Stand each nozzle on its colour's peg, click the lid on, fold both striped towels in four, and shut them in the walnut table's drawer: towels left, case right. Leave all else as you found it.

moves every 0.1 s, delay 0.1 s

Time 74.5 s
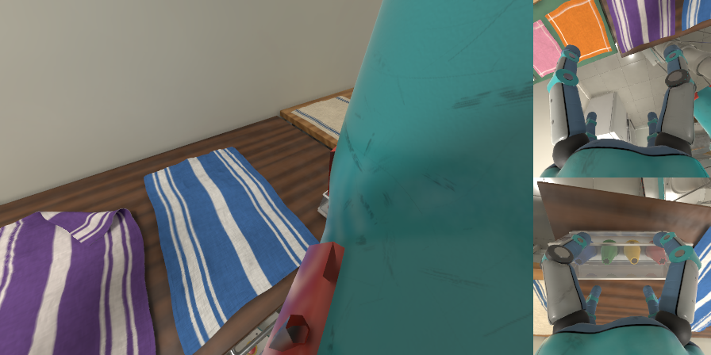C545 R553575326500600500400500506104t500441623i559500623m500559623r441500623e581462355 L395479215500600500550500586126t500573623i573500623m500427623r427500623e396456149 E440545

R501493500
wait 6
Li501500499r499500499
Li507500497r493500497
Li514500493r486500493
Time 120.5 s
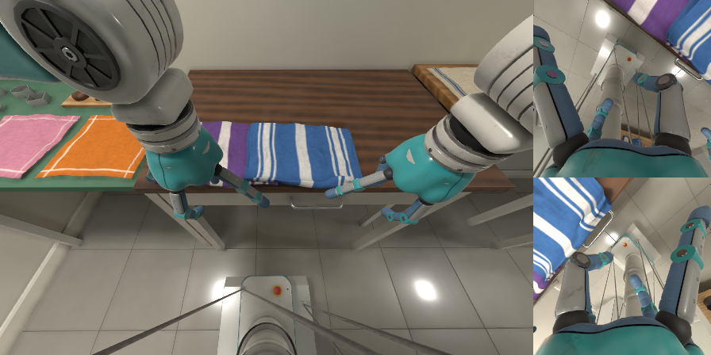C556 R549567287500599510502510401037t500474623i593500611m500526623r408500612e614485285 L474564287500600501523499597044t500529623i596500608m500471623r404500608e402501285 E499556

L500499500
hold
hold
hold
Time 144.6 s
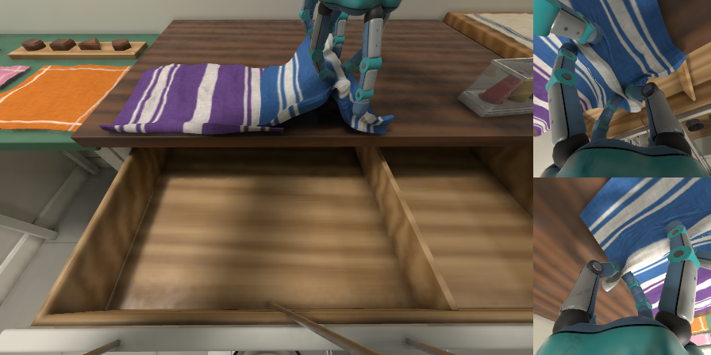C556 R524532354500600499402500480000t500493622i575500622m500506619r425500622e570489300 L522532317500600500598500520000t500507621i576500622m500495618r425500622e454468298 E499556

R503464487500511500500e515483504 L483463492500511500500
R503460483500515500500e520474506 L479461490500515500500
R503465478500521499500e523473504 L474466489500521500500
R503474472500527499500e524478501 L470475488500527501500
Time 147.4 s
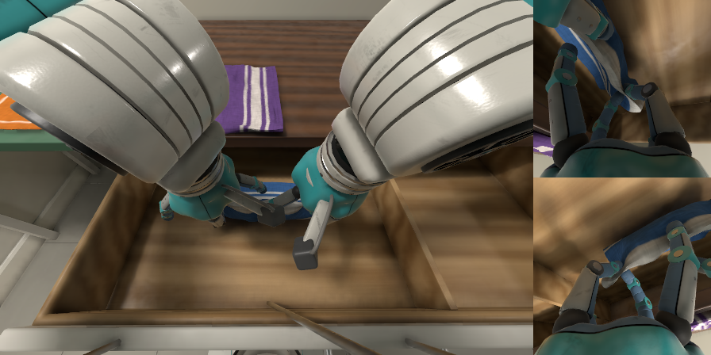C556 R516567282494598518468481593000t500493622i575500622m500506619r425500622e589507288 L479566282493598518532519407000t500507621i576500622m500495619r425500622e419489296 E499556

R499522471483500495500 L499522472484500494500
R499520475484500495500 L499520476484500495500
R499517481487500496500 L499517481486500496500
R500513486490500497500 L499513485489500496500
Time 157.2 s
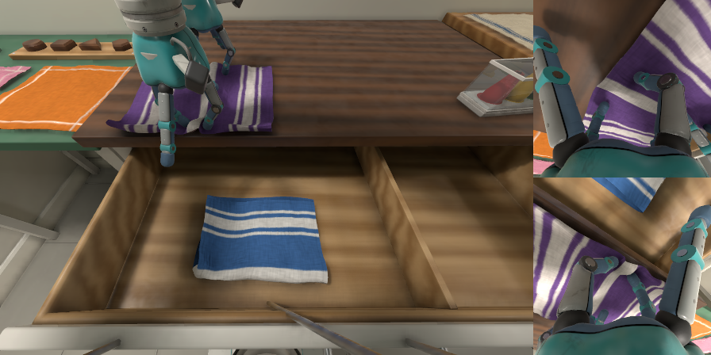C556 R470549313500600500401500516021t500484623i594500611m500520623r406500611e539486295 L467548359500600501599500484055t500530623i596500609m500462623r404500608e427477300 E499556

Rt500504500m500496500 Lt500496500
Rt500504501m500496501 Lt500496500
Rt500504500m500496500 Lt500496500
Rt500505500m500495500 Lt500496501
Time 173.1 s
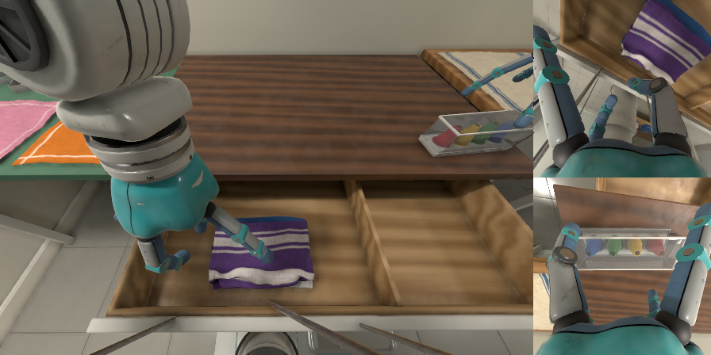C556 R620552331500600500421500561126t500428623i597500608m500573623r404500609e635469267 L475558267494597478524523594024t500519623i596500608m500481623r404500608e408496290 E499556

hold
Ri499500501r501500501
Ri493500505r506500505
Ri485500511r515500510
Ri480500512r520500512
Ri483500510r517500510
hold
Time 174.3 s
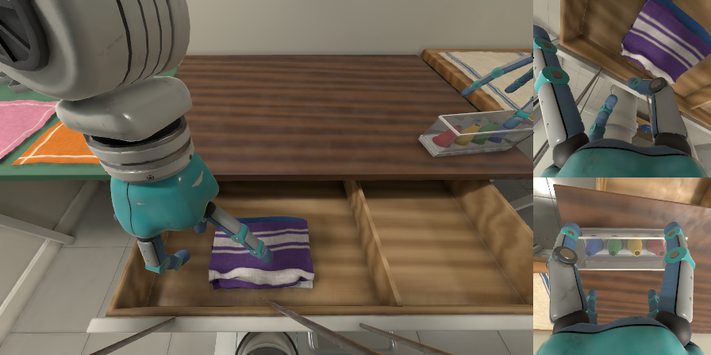C556 R619552331500600500420501561126t500427623i573500623m500573623r427500623e635469267 L475558267494597478524523594024t500519623i596500608m500481623r404500608e408496290 E499556

R499508499t500505500m500496499r504500499
R499515498501500500500t500503500i497500499m500497499r503500499
R499520498t500503500
R499522498t500503500m500498500r502500500
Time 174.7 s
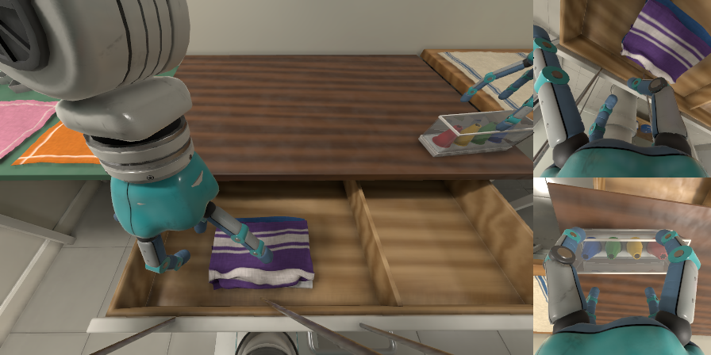C556 R619556330500600500420500561116t500434623i562500623m500564623r436500623e635472267 L475558267494597478524523594024t500519623i596500608m500481623r404500608e408496290 E499556

R499519499t500504500i495500500m500494500r505500500
R500515499t500504500m500494500r506500500
R500509500t500504500i495500500m500494500
R500503499t500503500i495500500m500494500r506500500
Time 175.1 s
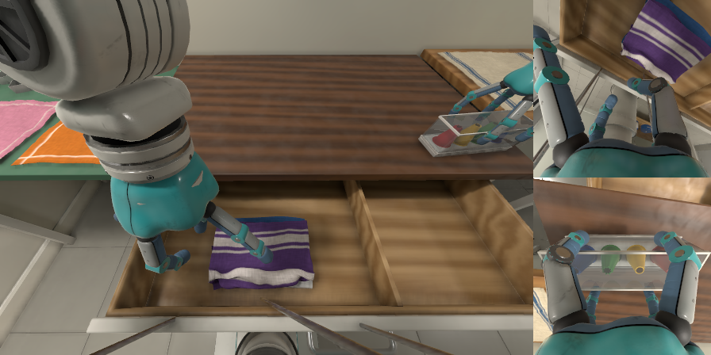C556 R619564330500600500420500561106t500439623i559500623m500559623r441500623e633477268 L475558267494597478524523594024t500519623i596500608m500481623r404500608e408496290 E499556

Rt500503500i495500500m500494500r506500500
Rt500503500i495500500m500494500r506500500
Rt500504500i495500500m500494500r506500500
Rt500504500i499500500m500494500r506500500
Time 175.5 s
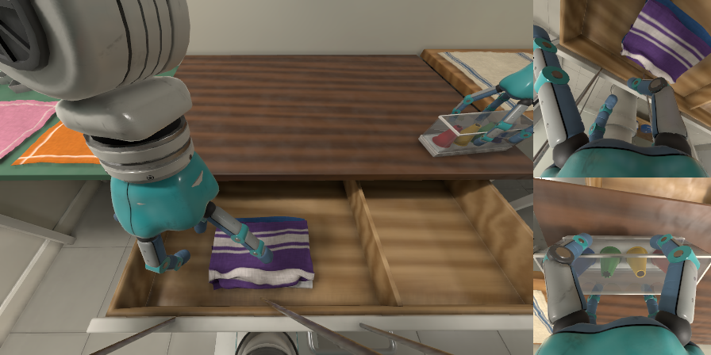C556 R619566330500600500420500560095t500443623i554500623m500552623r447500623e633477269 L475558267494597478524523594024t500519623i596500608m500481623r404500608e408496290 E499556

Rt500504500m500499500r505500500
Rt500502500r501500500
Rt500505500i490500500m500491500r508500500
Rt500511500i481500499m500481499r517500499
Rt500515500i475500498m500475497r524500497
Rm500477497
hold
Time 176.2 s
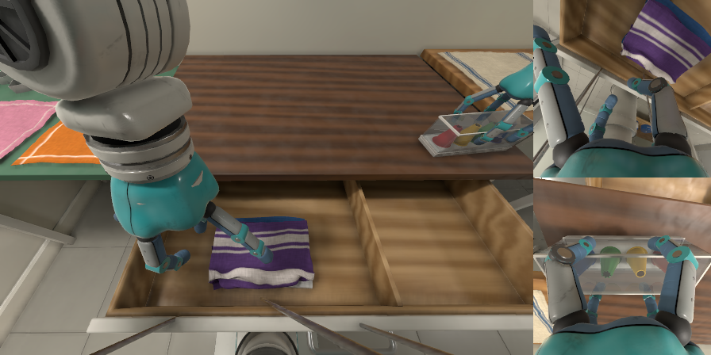C556 R619566330500600501420500560086t500448623i551500623m500548623r453500623e633477269 L475558267494597478524523594024t500519623i596500608m500481623r404500608e408496290 E499556

Rt500514499r521500497
hold
R500498500
R500496499
R500491498
R499484497
R495480492500501500500
R490480483500502500500
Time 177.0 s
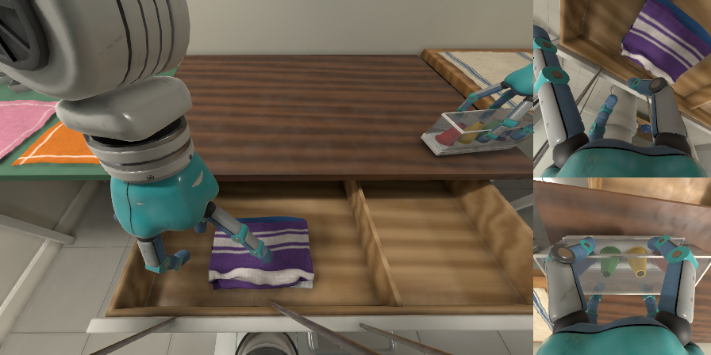C556 R619563329500600500420500560086t500448623i551500623m500548623r453500623e634475268 L475558267494597478524523594024t500519623i596500608m500481623r404500608e407496290 E499556

R484484472500503500500
R477490462500503501500
R474495456500503501500e510486482
R472497454500504500500
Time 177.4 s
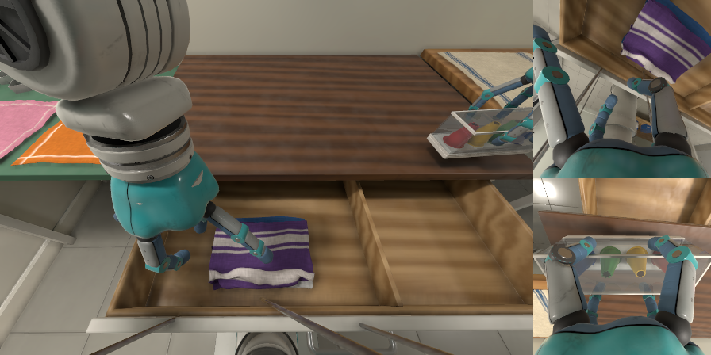C556 R612557319500600501423500563086t500448623i551500623m500548623r453500623e639469261 L475558267494597478524523594024t500519623i596500608m500481623r404500608e408496290 E499556

R472497454499504500500
R471499453499504500500
R474502454500504500500
R477507457500504501500
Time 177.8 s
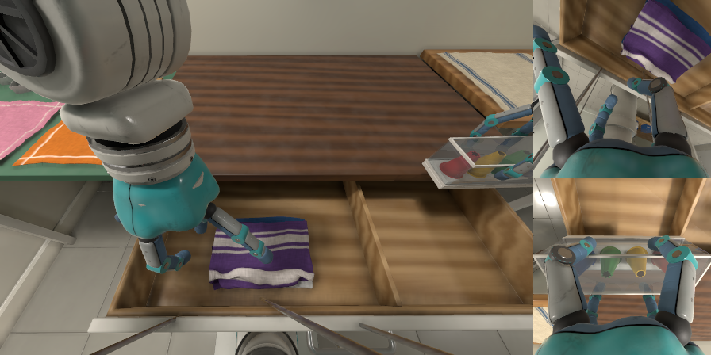C556 R600557299500600500427500568086t500448623i551500623m500548623r453500623e642466254 L475558267494597478524523594024t500519623i596500608m500481623r404500608e408496290 E499556

R482516462
R488528470
R494537478499501500500
R498541487
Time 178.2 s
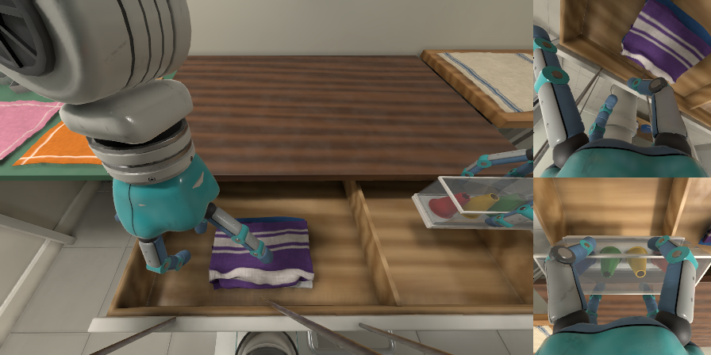C556 R592565283500600500429500570086t500448623i551500623m500548623r453500623e643471251 L475558267494597478524523594024t500519623i596500608m500481623r404500608e408496290 E499556

R499543493
R499543497e491530507
R499541499e490528507
R499537500e490526505
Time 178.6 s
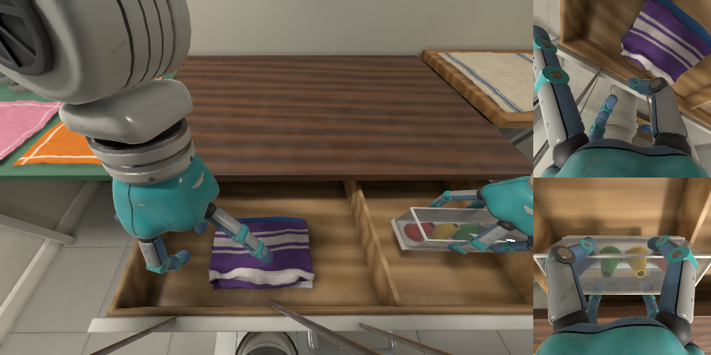C556 R592584279500600499430500571086t500448623i551500623m500548623r453500623e640484253 L475558267494597478524523594024t500519623i596500608m500481623r404500608e408496290 E499556

R500530499
R500521499
R500513499
R499508499
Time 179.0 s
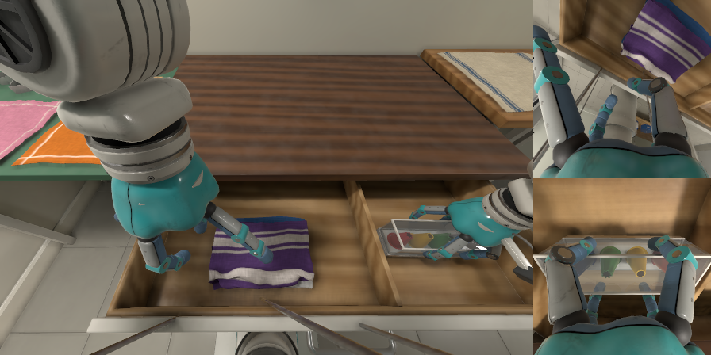C556 R592598279500600499429500571086t500448623i551500623m500548623r453500623e636494255 L475558267494597478524523594024t500519623i596500608m500481623r404500608e408496290 E499556

R500503500
R500500500
hold
hold
R500500500
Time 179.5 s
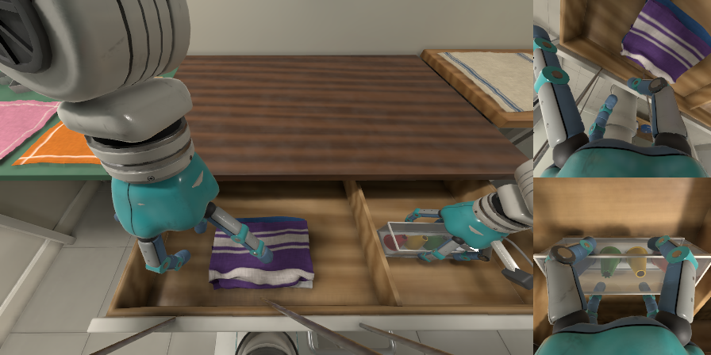C556 R592601279500600499429500571086t500448623i551500623m500548623r453500623e635496255 L475558267494597478524523594024t500519623i596500608m500481623r404500608e408496290 E499556

R500501500
hold
R500501500 L500499500
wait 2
R500498500
hold
Ri477501498m501478497r521501497
Ri477501498m501478497r521501497
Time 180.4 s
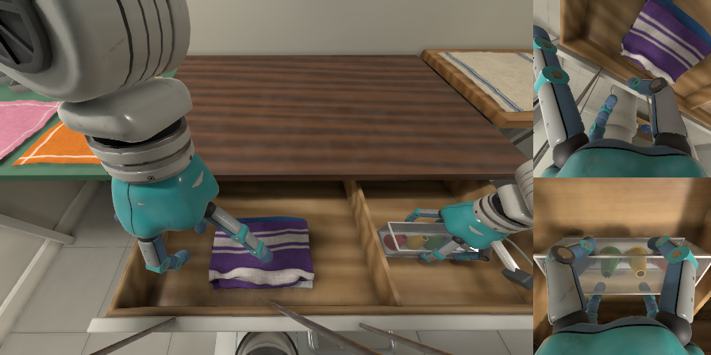C556 R592601279500600500429500571086t500448623i551500623m500548623r453500623e635496254 L475558267494597478524523594024t500519623i596500608m500481623r404500608e407496290 E499556

R500498499i477501498m501478497r521501497
Ri477501498m501478497r521501497
Ri477501498m501478497r521501497
Ri477501498m501478497r521501497
R500499500t500510500i484501499m501484498r515501498
Rt500503500i495500500m500495500r504500500
Rt500499500i501500500m500501500r499500500
Rt500498500i502500500m500502500r498500500
Rt500497500i503500500m500503500r497500500
Rt500496500i504500500m500505500r495500500
Rt500492500i508500500m500511500r488500500
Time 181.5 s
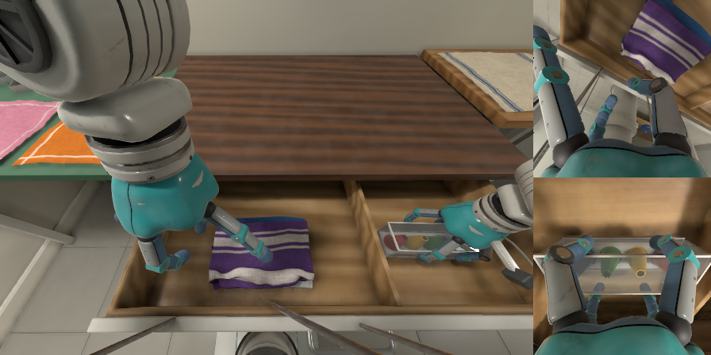C556 R592601279500600499429500571093t500444623i555500623m500551623r450500623e635496255 L475558267494597478524523594024t500519623i596500608m500481623r404500608e407496290 E499556

Ri508500500m500509500r491500500
Rt500497500i504500500m500505500r495500500
Rt500502500i499500500
hold
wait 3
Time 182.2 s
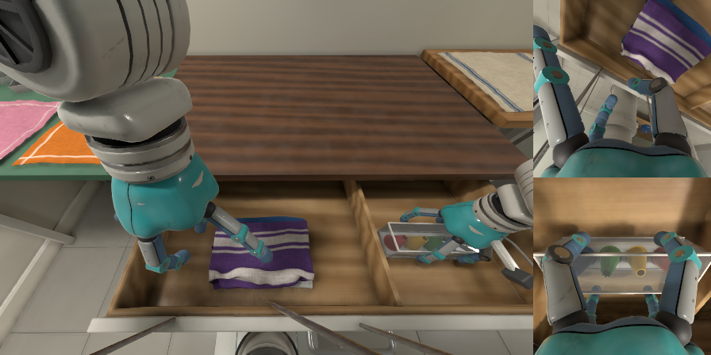C556 R592601279500600499429500571105t500440623i560500623m500559623r441500623e635496255 L475558267494597478524523594024t500519623i596500608m500481623r404500608e407496290 E499556

hold
R500497499
R500493499
R500482500
R501471500
R501461499
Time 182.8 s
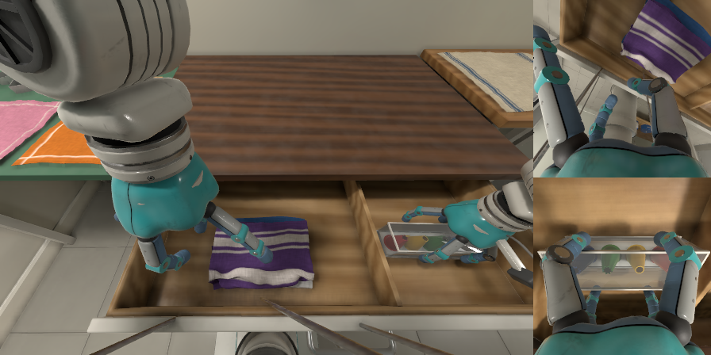C556 R592598279500600499429500571105t500440623i560500623m500559623r441500623e636494254 L475558267494597478524523594024t500519623i596500608m500481623r404500608e407496290 E499556

R501457499
R501459500
R501465499
R500476499
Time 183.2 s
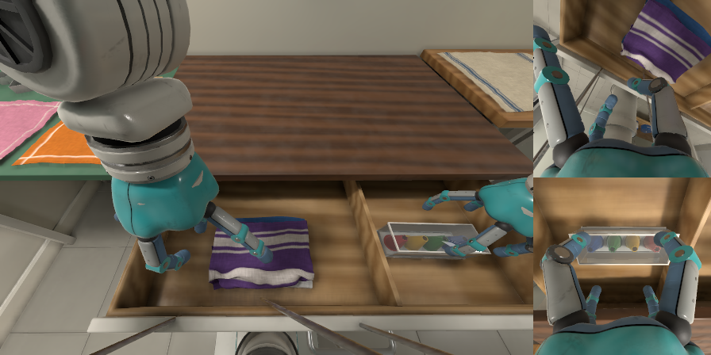C556 R592581279500600500430500571105t500440623i560500623m500559623r441500623e641482252 L475558267494597478524523594024t500519623i596500608m500481623r404500608e408496290 E499556

R500487499
R500495500
hold
R500499500
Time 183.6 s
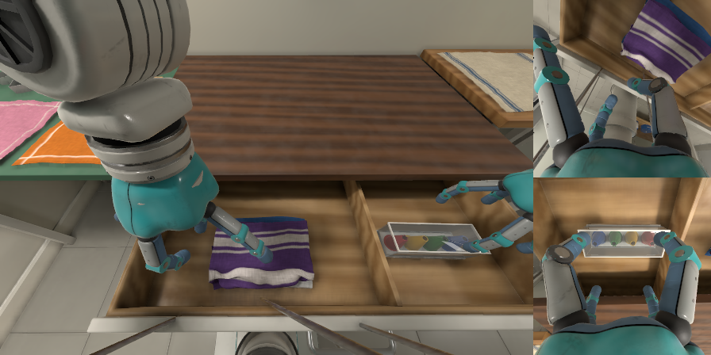C556 R592574279500600499430500571105t500440623i560500623m500559623r441500623e642477251 L475558267494597478524523594024t500519623i596500608m500481623r404500608e408496290 E499556

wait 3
Rt500499500i502500500m500501500r497500500
Rt500496501i513500498m500504501r487500498
Rt500491501i522500495m500509501r478500494
Rt500490500i529500489m500511500r472500489
Rt500492499m500508499r479500490
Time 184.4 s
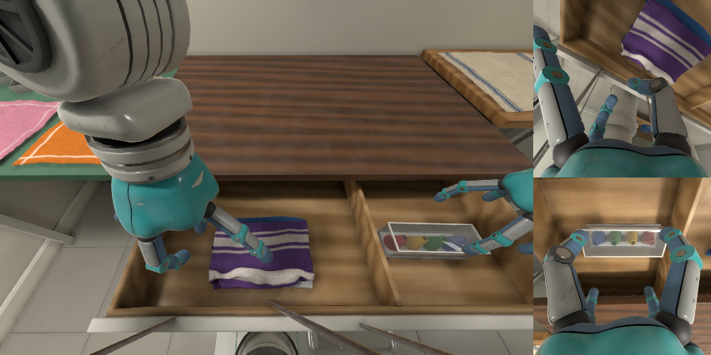C556 R592574279500600499430500571115t500436624i571500622m500564624r429500622e642477251 L475558267494597478524523594024t500519623i596500608m500481623r404500608e407496290 E499556

Ri512500492r487500492
Rt500498500i508500494r494500496
Rm500501500r496500497
Rt500501500m500499500r495500497 Lt500501500m500499500
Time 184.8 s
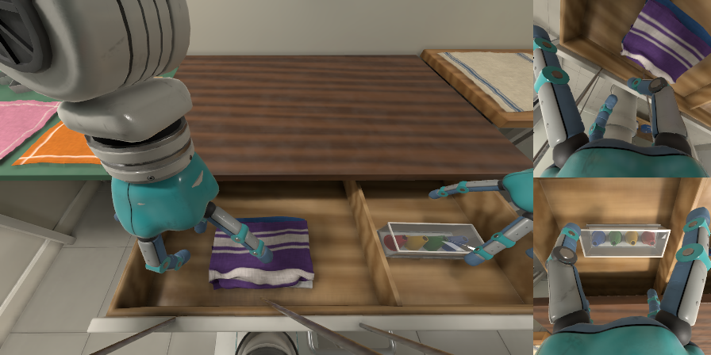C556 R592574279500600499430500571126t500428623i593500611m500572623r408500612e642477251 L475558267494597478524523594024t500519623i596500608m500481623r404500608e407496290 E499556

R499499499500499500500t500510500m500490500 Lt500507500m500493500
R498498499500498500500t500512500m500488500
R493498498500494501500t500511500m500489500 L500501499
R486499497500489502500t500508500m500489500 L500502499
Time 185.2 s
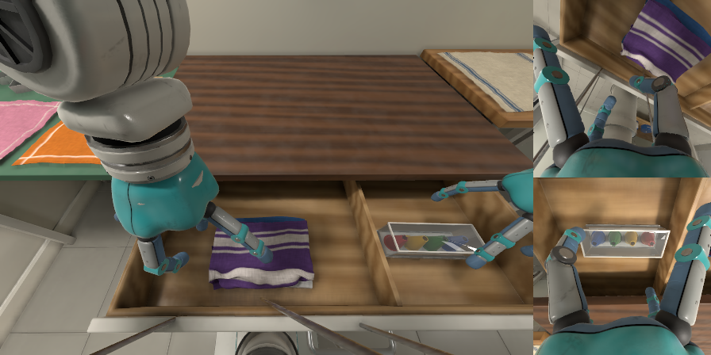C556 R592574279500600499429500570114t500436624i596500609m500564624r404500608e642477252 L475558267494597478524523594034t500524623i596500608m500477623r404500608e407496290 E499556

R480499496500483502500t500506500m500489500 L500503499
R476498495500479502500t500505500m500489500 L499504499
R474498494500477503500t500505500m500489500 L499505498
R472498494499477503500t500506500m500489500 L499505498
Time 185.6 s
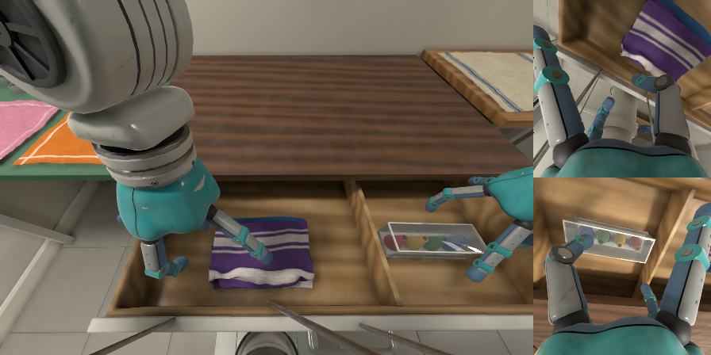C556 R584574277497600499414498552092t500445624i596500609m500551623r404500608e640480255 L475560267494597478524523594038t500526623i596500608m500474623r404500608e407497290 E499556

R472498494499477503500t500508500m500488500e488509519 L500505498
R472498495499477503500t500508500m500488500 L500505499
R472499495500476503500t500508500m500488500 L500505499
R472499494500476503500t500507500m500488500 L500505499
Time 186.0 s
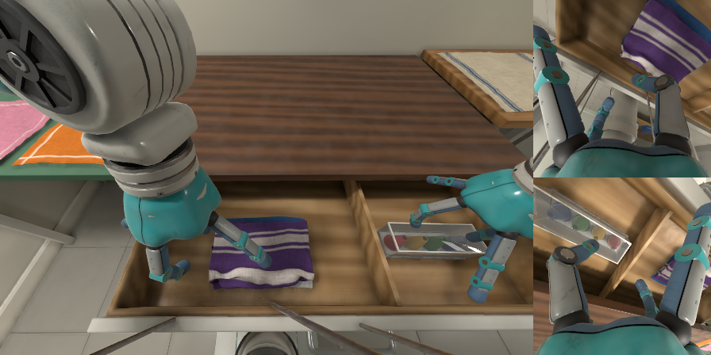C556 R572574275493600496402494519071t500454624i596500609m500538624r404500608e635484262 L475562266494597478524523594038t500526623i596500608m500474623r404500608e407498289 E499556

R473498494499477503500t500512500m500494500 L500504498
R472498494499477503500t500512500m500495500 L499504498
R472498494499477503500t500513500 L499505499
R472498494499477503500t500503499m500493498r501500501 L500505499
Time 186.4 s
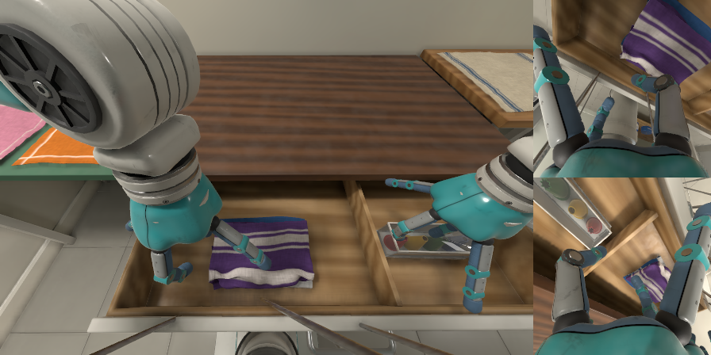C556 R560574273491599492402490484048t500466624i596500609m500528624r404500608e628489270 L475565266494597478524523594038t500526623i596500608m500474623r404500608e407500288 E499556

R472498495500476503500t500506497i498500502m500487495r504500503 L500505498
R473499494500476503500t500503500i500500499m500500499r501500500 L500505498500500499500
R472499494499477503500m500504501r499500499 L500505499
R472498494499477503500 L499505499
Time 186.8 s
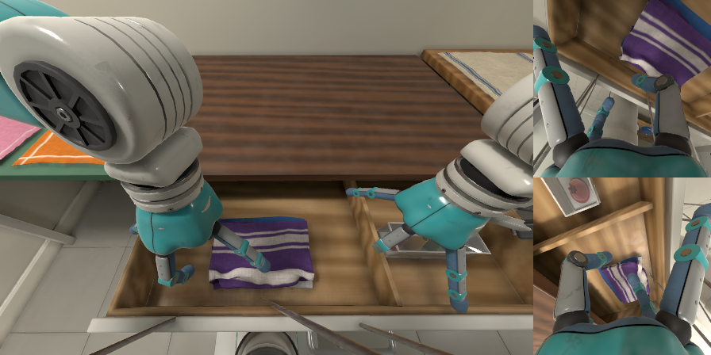C556 R548574270491599488414486451032t500474622i595500610m500519621r406500610e619493279 L474568265494597478524523594038t500526623i596500608m500474623r404500608e407501287 E499556

R472498494499477503500i503500497 L499505498
R472498494500477503500i503500497 L500504498
R472498494500477503500 L500504499
R472498495499476503500 L500505499
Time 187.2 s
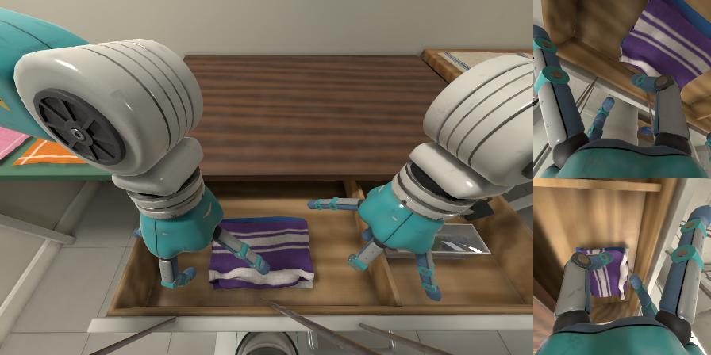C556 R536574268491598483437482425037t500474623i593500611m500525623r404500608e606495287 L474570265495597478524523594038t500526623i596500608m500474623r404500608e407502286 E499556

R473500494499477503500 L500506498
R475502494500480503500 L500508497
R480508494500484502500 L500513497
R486516493499489501500 L501519496
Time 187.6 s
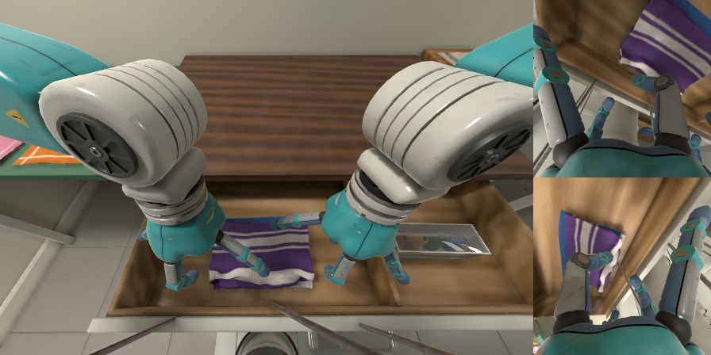C556 R524574265494598480466479408037t500474623i593500611m500525623r404500608e593496292 L474573265495597478524523594038t500526623i596500608m500474623r404500608e408504285 E499556

R492523493500494501500 L501524494
R496527493500498501500 L502527493
R497526494 L502526494
R498522495 L502522495
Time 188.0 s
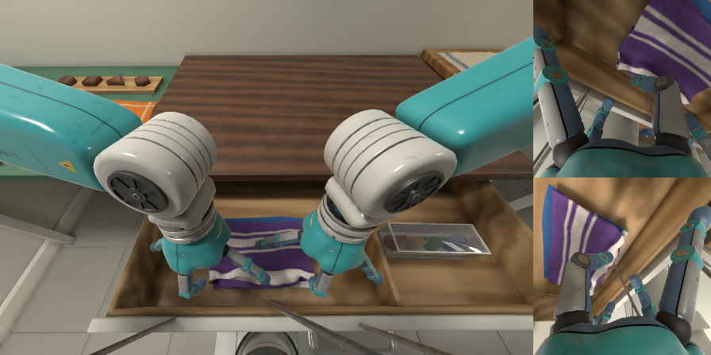C556 R520584263495597478477478405037t500474623i593500611m500525623r404500608e586503291 L475584263495597478524523594038t500526623i596500608m500474623r404500608e409510282 E499556

R499516496 L501516496
R499509498 L500509497
L500503499
R500500499
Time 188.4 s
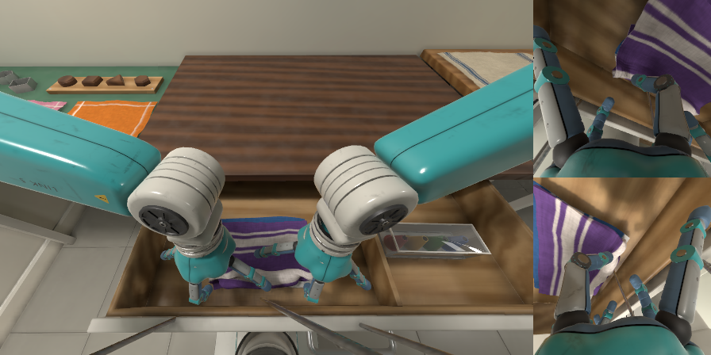C556 R519591261495597478477478405037t500474623i593500611m500525623r404500608e584507289 L475591261495597478524523594038t500526623i596500608m500474623r404500608e411514280 E499556

hold
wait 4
R500498501
hold
R500499500 L500499499
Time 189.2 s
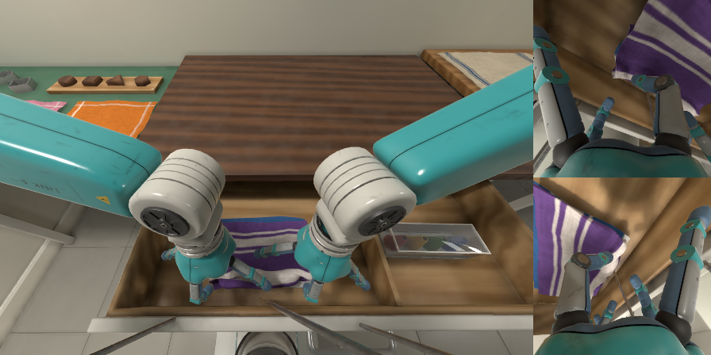C556 R519591262495597478476478405037t500474623i593500611m500525623r404500608e584507289 L475592261495597478524523594038t500526623i596500608m500474623r404500608e411514280 E499556

hold
hold
R500501499 L501501499
R499505499499500500500 L502504499499500500500
R498512499498500501500 L503511499498500501500
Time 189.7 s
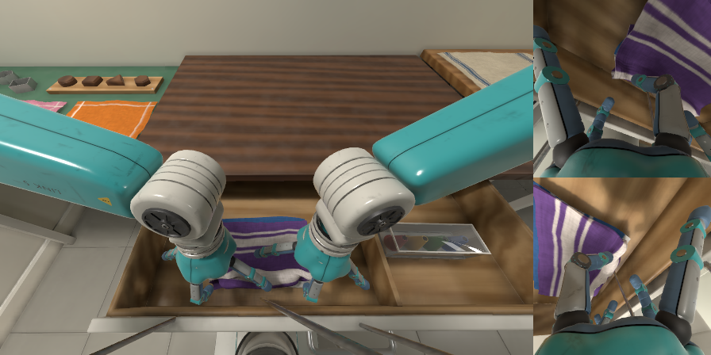C556 R519592262495597478476477405037t500474623i593500611m500525623r404500608e584507288 L475592261495597478524523594038t500526623i596500608m500474623r404500608e411514279 E499556

R498518499497500501500 L504516498497500501500
R498519499497500501500 L504518498497500501500
R498518499498500501500 L503517499
R498515500 L501515499
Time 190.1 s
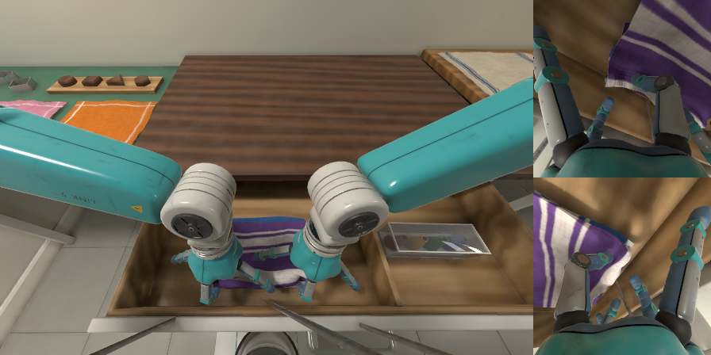C556 R518600261493596474477473407037t500474623i593500611m500525623r404500608e583511286 L477599261493596474523527593038t500526623i596500608m500474623r404500608e414517278 E499556

R499512500 L501512499500500500500
R499508500500500500500 L500508500
R500504500 L500504500
hold
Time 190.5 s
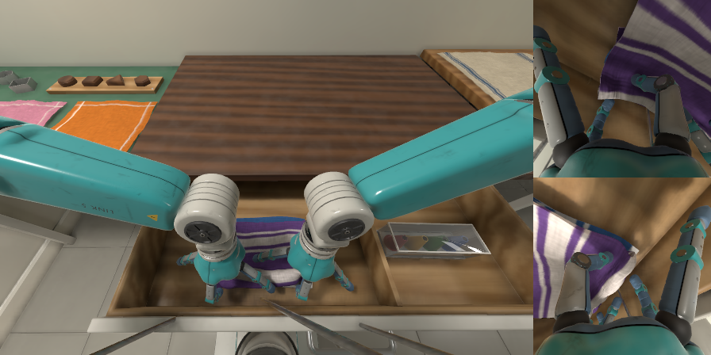C556 R518605262493596473477473407037t500474623i593500611m500525623r404500608e581514284 L477604261493596473523528593038t500526623i596500608m500474623r404500608e416520276 E499556

R500499499
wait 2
Rt500506500i503500497m500496501 Lt500495500m500505500
hold
Rt500506500m500495500 Lt500495500m500505500
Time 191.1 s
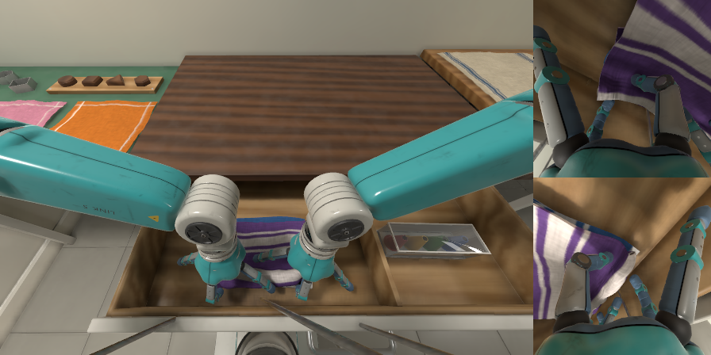C556 R518605262493596474477473407036t500476623i593500611m500525623r404500608e581514284 L477605261493596473523527593037t500525623i596500608m500475623r404500608e417520275 E499556

Rt500506500m500494500 Lt500495500m500506500
Rt500506500m500494500 Lt500495500m500505500
Rt500506500m500494500 Lt500495500m500506500
Rt500506499m500494499 Lt500495500m500506500
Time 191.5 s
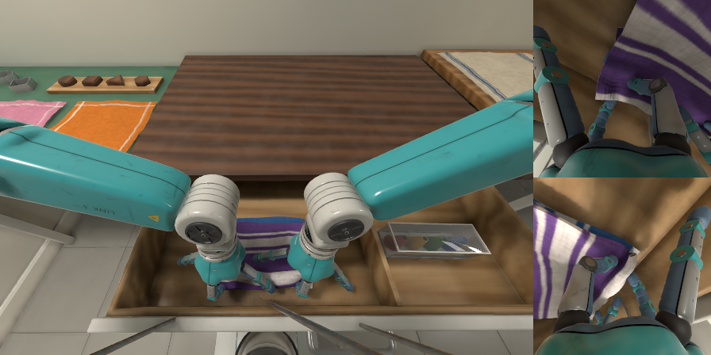C556 R518605262493596474477473407021t500484624i593500612m500519624r404500608e581514284 L477605261493596473523527593023t500518623i596500608m500481624r404500608e417520276 E499556

Rt500506499m500494499 Lt500495500m500506500
Rt500506500m500494500 Lt500495500m500506500
Rm500495500 Lt500495500m500506500
Rt500505500m500495500 Lt500495500m500506499
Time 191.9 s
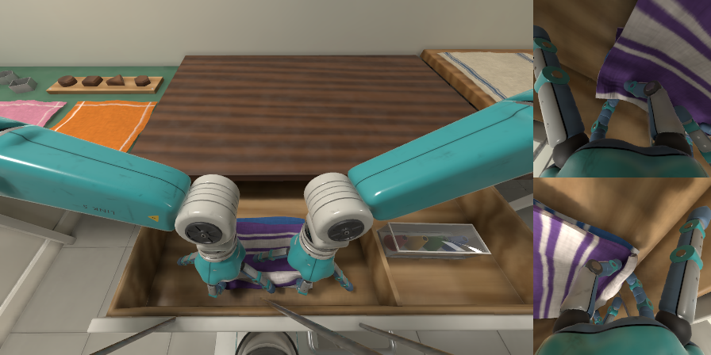C556 R518605262493596474477473407008t500491623i593500612m500512623r404500608e581514284 L477605261493596473523527593011t500512623i596500608m500488624r404500608e417520276 E499556

Rt500505500m500494500 Lt500495500m500507499
Rt500506500m500494500 Lt500495499m500506499
Rt500506499m500492500 Lt500494499m500507501
Rt500507498m500490500 Lt500493499m500508501
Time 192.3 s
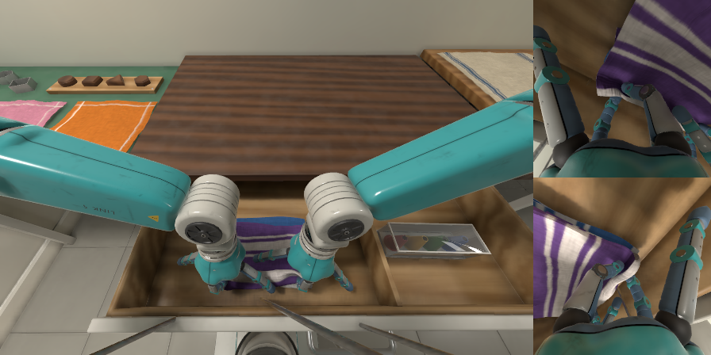C556 R518605262493596474477473407001t500494625i593500612m500509625r404500608e581514284 L477605261493596473523527593002t500508624i596500608m500493624r404500608e417520276 E499556

Rt500511494i503500497m500484493r501500501 Lt500493499m500509500
Rt500523485i501500499m500469476r504500504 Lt500491495m500516493r500500501
Rt500533474i499500501m500457457r505500504 Lt500479486i497500502m500536477r502500502
Rt500534471i497500503m500454452r505500504 Lt500468474i495500504m500548458r505500504
